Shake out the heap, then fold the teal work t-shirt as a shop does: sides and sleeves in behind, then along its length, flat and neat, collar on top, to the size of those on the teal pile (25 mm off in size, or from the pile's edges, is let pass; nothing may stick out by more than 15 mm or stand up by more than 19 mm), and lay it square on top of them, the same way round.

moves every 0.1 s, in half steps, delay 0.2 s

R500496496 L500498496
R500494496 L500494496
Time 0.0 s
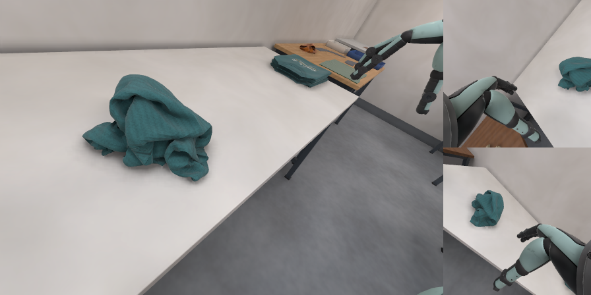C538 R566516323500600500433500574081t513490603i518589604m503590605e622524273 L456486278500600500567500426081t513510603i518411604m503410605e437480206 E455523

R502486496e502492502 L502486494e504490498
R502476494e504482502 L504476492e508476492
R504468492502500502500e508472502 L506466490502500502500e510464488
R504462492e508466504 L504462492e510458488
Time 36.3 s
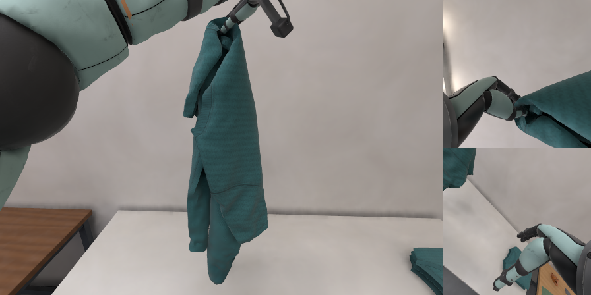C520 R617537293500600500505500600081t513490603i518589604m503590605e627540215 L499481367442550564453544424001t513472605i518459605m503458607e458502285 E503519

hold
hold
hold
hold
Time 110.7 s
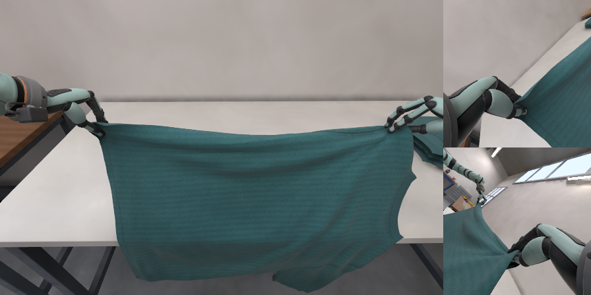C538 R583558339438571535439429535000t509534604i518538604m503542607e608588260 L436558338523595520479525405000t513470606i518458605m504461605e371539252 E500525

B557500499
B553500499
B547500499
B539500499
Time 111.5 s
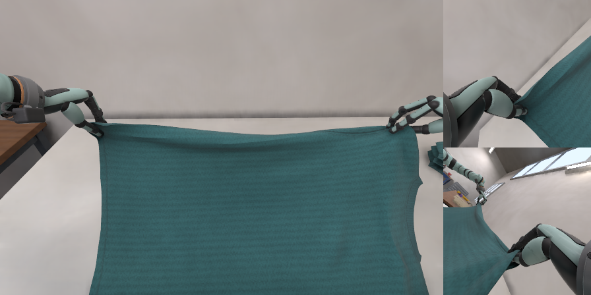C538 R583558337439571535439429535000t509534604i518538604m503542607e608588261 L436558337523595520479525405000t513470606i518458605m504461605e370538252 E500525

hold
hold
hold
hold
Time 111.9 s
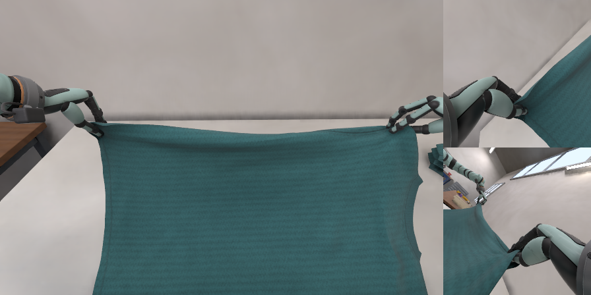C538 R583558338438571535439429535000t509534604i518538604m503542607e608588264 L436557338523595521479526406000t513470606i518458605m504461605e370539255 E500525

hold
hold
R500494494
hold
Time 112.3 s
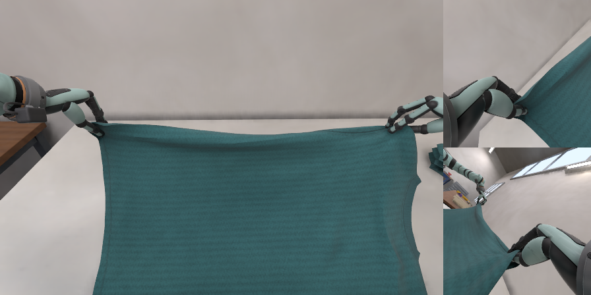C538 R583558338438571535439429535000t509534604i518538604m503542607e608588263 L436558338523595520479525405000t513470606i518458605m504461605e370539254 E500525

hold
hold
hold
hold
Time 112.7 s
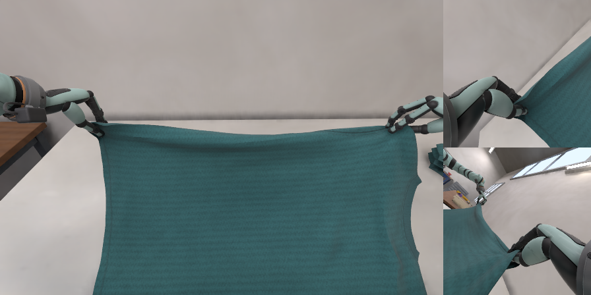C538 R583558338438571535439429535000t509534604i518538604m503542607e608588263 L436558338523595520479525405000t513470606i518458605m504461605e370539254 E500525

hold
hold
hold
hold
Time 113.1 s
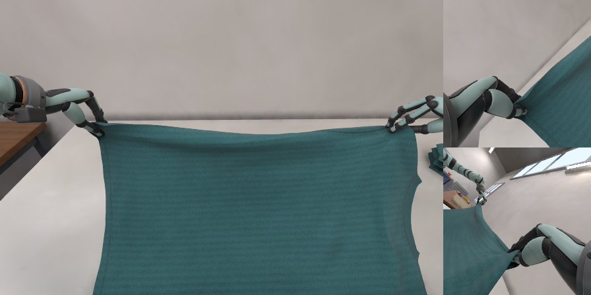C538 R583558338438571535439429535000t509534604i518538604m503542607e608588263 L436558338523595520479525405000t513470606i518458605m504461605e370539254 E500525

hold
hold
hold
hold
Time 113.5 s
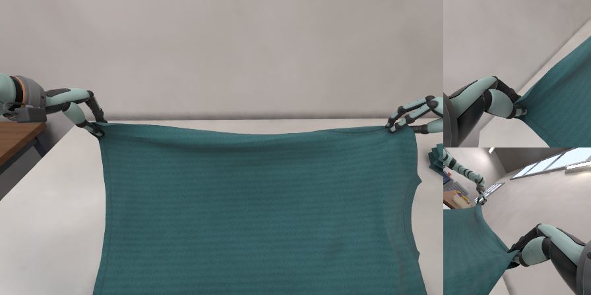C538 R583558338438571535439429535000t509534604i518538604m503542607e608588263 L436558338523595520479525405000t513470606i518458605m504461605e370539254 E500525

hold
hold
hold
hold
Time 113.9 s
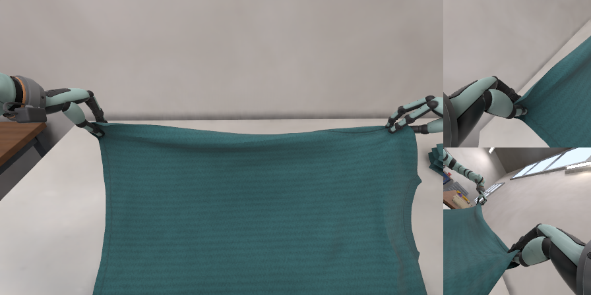C538 R583558338438571535439429535000t509534604i518538604m503542607e608588263 L436558338523595520479525405000t513470606i519458605m504461605e370539254 E500525

hold
hold
hold
R499498510500502500500 L499500510
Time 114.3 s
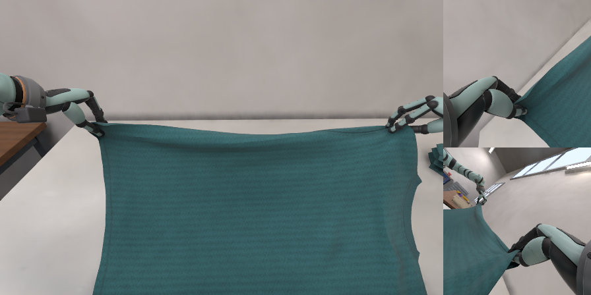C538 R583558338438571535439429535000t509534604i518538604m503542607e608588263 L436558338523595520479525405000t513470606i519458605m504461605e370539254 E500525

R499500524500504500500 L499502526502500500500
R496502538502506502500 L496506544504500500500
R495502548502508502500 L495510556504498498500
R495504554502510502500 L495512562506498498500
